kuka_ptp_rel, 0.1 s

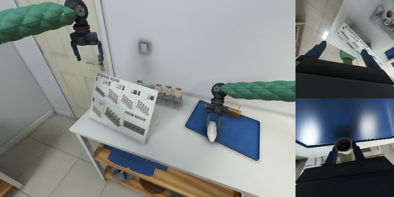R joints 97 57 -123 99 126 -87 -130, 629 -370 48, -64 23 -73, -34 -94 0, 44. L joints 105 51 -92 97 -80 98 -133, 806 298 375, 0 0 -100, 0 -100 0, 110. Torso joints 730. Base. Camera 151 -1 640, 77 0 -63, 0 -100 0

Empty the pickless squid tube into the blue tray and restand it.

R: PTP_REL {A1 -0.46, A2 -0.82, A3 -0.30, A4 -1.36, A5 1.82, A6 -1.53, A7 -0.64}
R: GRIP(34.4)
L: PTP_REL {A1 0.10, A2 -0.04, A3 0.04, A4 -0.08, A5 0.08, A6 0.12, A7 -0.03}
SET_torso({t1 -1.8})
